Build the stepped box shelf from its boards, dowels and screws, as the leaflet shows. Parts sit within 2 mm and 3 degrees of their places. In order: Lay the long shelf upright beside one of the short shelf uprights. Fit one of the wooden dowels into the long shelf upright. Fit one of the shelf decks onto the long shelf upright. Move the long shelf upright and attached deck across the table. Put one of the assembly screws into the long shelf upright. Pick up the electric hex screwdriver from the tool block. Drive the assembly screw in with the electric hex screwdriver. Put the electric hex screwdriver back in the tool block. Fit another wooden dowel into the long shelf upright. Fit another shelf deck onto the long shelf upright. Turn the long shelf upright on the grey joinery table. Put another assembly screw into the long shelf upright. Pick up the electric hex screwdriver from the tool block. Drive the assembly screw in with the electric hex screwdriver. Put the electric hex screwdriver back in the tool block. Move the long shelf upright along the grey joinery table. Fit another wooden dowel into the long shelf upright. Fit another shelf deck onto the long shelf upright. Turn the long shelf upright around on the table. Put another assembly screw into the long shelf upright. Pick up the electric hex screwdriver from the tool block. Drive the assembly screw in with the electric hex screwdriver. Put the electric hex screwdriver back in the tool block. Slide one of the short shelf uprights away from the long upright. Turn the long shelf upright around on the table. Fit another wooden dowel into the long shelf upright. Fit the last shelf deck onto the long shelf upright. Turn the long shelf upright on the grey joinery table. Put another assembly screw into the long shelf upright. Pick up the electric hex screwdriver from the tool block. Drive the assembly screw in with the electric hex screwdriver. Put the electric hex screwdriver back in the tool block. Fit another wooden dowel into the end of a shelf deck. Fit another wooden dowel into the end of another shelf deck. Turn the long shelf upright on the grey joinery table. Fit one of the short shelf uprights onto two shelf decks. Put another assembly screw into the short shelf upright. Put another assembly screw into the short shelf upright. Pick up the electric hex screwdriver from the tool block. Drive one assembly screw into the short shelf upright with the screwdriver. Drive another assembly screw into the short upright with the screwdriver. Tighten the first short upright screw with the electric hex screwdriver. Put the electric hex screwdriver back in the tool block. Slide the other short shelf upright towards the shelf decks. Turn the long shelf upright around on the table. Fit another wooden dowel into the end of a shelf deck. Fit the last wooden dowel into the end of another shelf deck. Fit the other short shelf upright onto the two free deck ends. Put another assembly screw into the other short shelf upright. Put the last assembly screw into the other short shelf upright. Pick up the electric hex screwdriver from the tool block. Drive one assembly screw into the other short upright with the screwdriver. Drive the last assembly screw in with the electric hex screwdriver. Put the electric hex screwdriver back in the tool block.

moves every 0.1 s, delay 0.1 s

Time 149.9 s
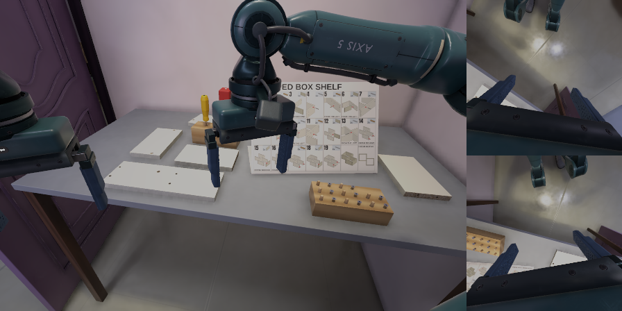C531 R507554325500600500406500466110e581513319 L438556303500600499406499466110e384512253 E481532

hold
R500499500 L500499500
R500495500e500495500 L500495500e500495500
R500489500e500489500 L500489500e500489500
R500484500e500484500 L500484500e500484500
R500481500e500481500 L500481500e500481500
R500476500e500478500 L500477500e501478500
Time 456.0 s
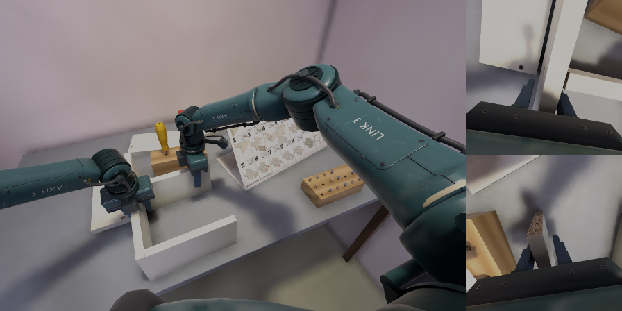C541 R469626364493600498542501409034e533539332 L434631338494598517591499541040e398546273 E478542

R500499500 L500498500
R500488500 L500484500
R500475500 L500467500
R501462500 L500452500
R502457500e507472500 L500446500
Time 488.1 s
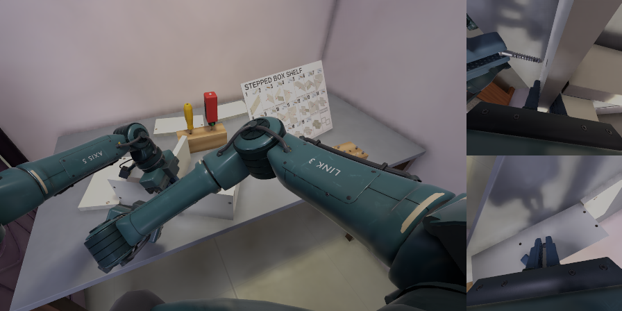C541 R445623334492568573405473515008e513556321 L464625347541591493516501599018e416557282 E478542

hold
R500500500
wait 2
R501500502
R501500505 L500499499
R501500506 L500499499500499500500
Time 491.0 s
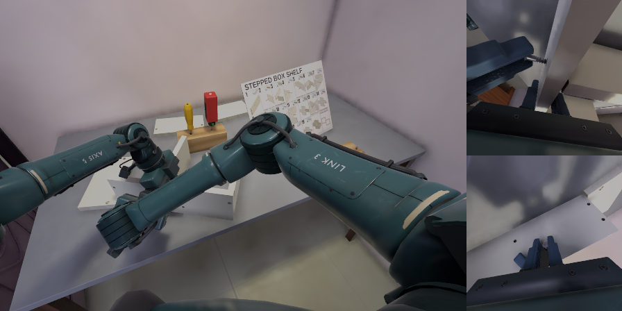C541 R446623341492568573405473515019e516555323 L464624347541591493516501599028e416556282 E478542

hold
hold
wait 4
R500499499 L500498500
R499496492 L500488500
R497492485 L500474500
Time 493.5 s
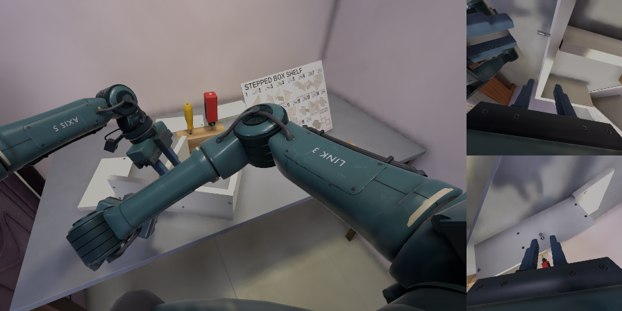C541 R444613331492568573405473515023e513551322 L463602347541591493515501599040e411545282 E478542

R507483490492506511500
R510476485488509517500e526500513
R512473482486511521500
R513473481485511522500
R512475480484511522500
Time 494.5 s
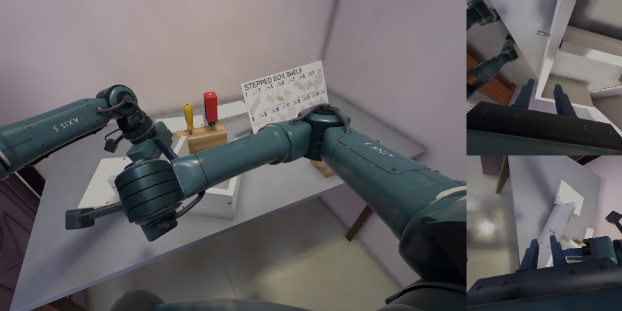C541 R455591314461581544449441563023e540556331 L463602347541591493515501599040e411545282 E478542

R506493490492506512500
R503497495495503506500
hold
hold
hold
B500498497
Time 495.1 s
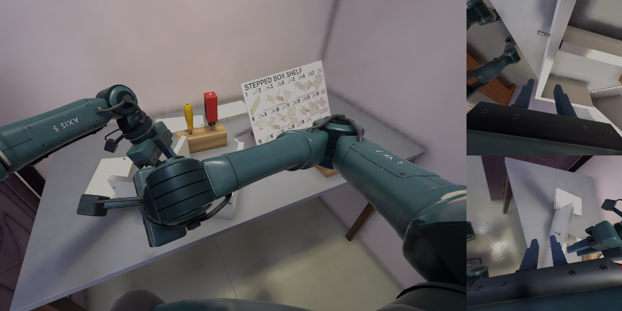C541 R458588310450578538467443575023e547561330 L463602347541591493515501599040e411545282 E478542

B501493489
B503487478
B505480467
B505474457
B506470449
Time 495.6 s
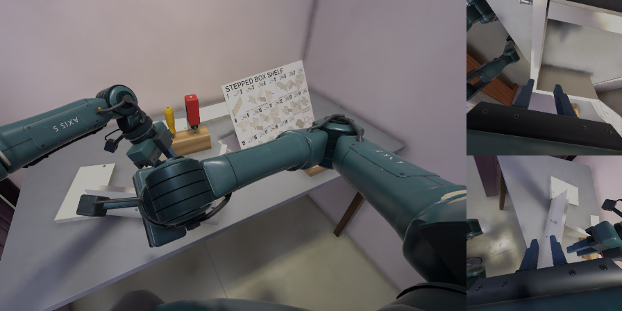C541 R458588310450578538467443575023e547561331 L464602347541591493515500599040e411545282 E478542

R501499500 L501500500 B506468444
B506466442
B506466443
B506468445
B505471450
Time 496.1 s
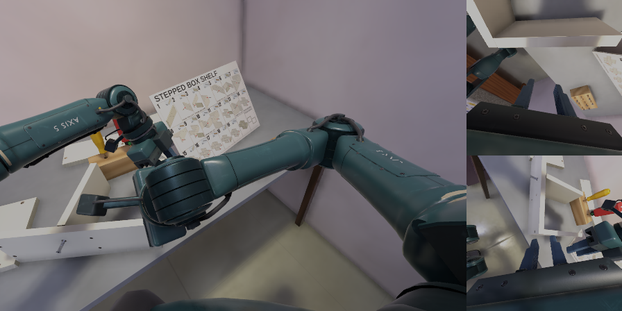C541 R458588310450578538467443575023e543561330 L463602347541591493515501599040e408545279 E478542

R499500499 B505475458
B504481468
B503487478
B501494490
hold
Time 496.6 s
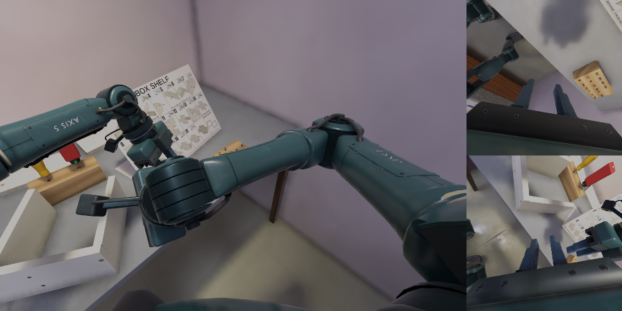C541 R458588310450578538467443575023e546561330 L463602347540591493515501599040e410545281 E478542

hold
hold
hold
L484501500505502508530
L465502499509505516500
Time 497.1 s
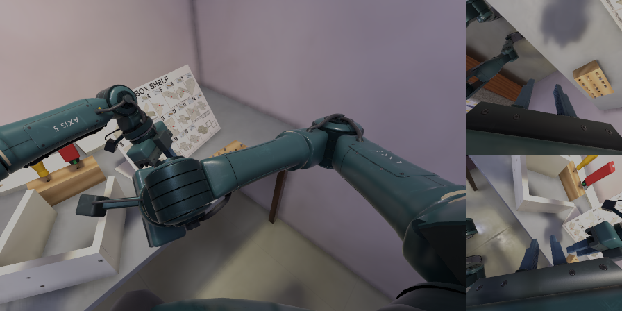C541 R458588310450578538467443575023e547561330 L463602347539592494516500599041e411545282 E478542

L451502498513508522500
L446502498514510526500
L444499498515511529500
L445497499515512529500
L446496501515512529500
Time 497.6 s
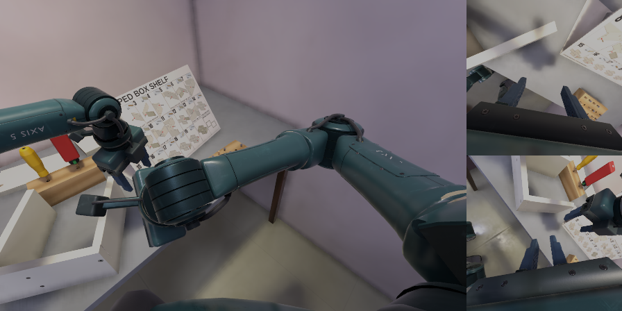C541 R458588310450578538467443575023e547561330 L435603345495599515536487593070e400535276 E478542

L447496503515511529500
L448494506515511529500
L448493509515511529500
L448492513515512529500
L450492516514511528500e493500493
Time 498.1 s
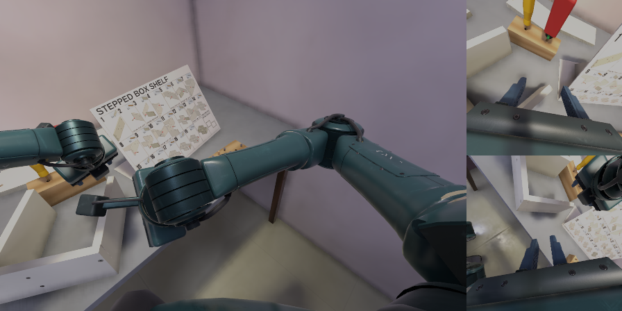C541 R458588310450578538467443575023e547561330 L407600348453576546561490578070e392528268 E478542

L458493516512509523500e496501496
L469495513509507517500e497502497
L484497507505504509500
L495499503502501503500
hold
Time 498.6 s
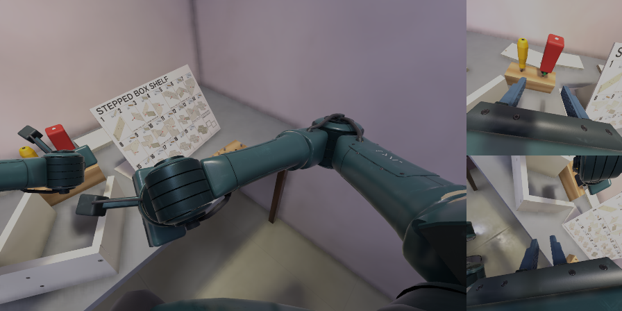C541 R458588310450578538467443575023e547561330 L390597354441550563573500568070e390528266 E478542

hold
hold
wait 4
L492506510
L483512520
L477516527499501500500
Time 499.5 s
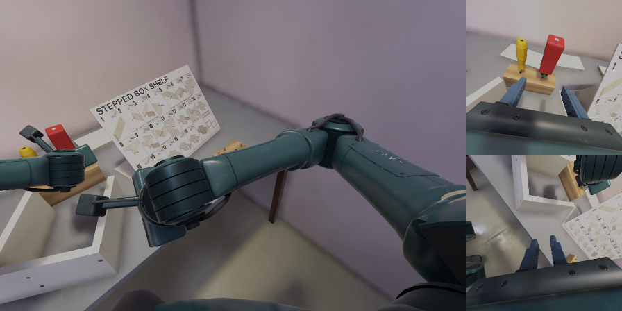C541 R458588310450578538467443575023e547561331 L388599357441550563573499569070e390530267 E478542

L475516530
L477512528e514515514
L479507524
L480503522
L481502520
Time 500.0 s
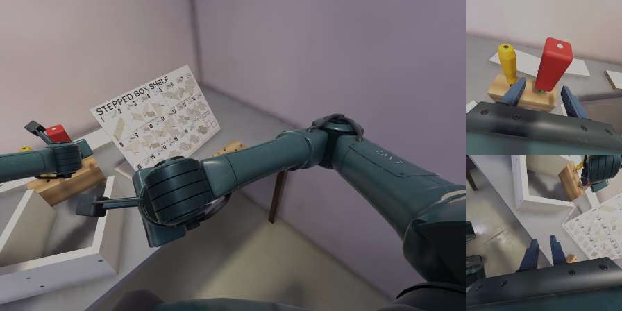C541 R458588310450578538467443575023e547561330 L377605370441550563573500568070e396538273 E478542

L483500519
L485500516
L491500510
hold
hold
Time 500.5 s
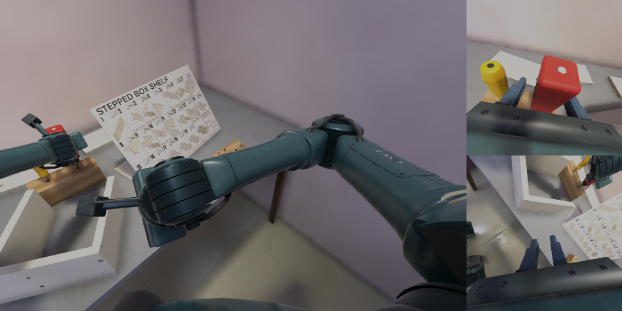C541 R458588310450578538467443575023e547561330 L368605379441550563573500568070e403545277 E478542

hold
hold
hold
L499500499
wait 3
L500500500499500500460
L499500500499500500460
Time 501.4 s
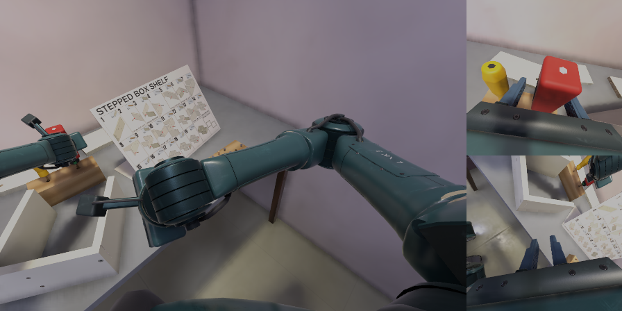C541 R458588310450578538467443575023e547561330 L368605379441550564573500568070e402545277 E478542

L500499500500500500460
L500500500500500500460
L500500500500500500460
L500501500500500500460
L500500500500500500490
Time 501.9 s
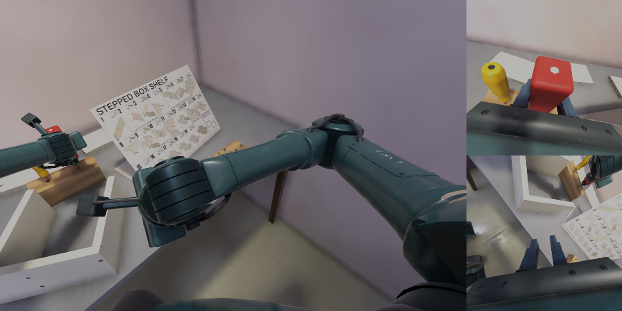C541 R458588310450578538467443575023e547561330 L368605379441551563574501568042e402545277 E478542

L500501500500500500490
L500501500500500500490
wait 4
L499489500
L499477500
L499466500
L499466499
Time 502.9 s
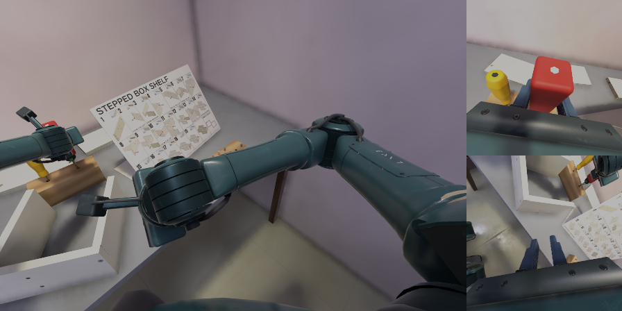C541 R458588310450578538467443575023e547561330 L368600379442551563574501568042e401542276 E478542

L500467499e495476496
L502469498
L514476490
L527486481
L543495482501501500500
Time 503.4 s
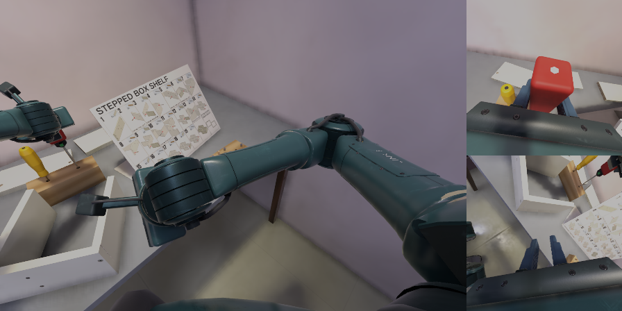C541 R458588310450578538467443575023e547561330 L372585376441551563574501568042e397530273 E478542

L553500487
L559503491500502500500e511494508
L560504492500502500500e517495513
L559504492501502500500e519497514
L556504492e520500514
